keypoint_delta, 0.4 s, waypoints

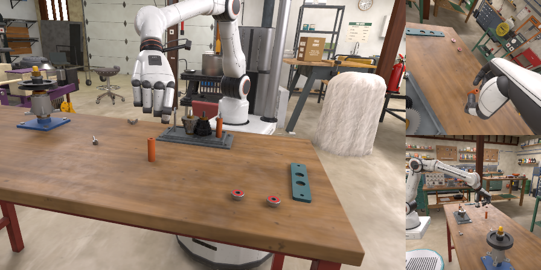R -103 229 708, 0 100 1, 24 1 -97, 16, tips 25 40 154, 25 93 157, 9 62 105, -14 57 94, -31 56 85. Base. Camera 334, 2 35 94, 100 -5 0

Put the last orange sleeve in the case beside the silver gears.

R469513478501501494498500503t500500500i500500500m500500500l500500500 B500500500
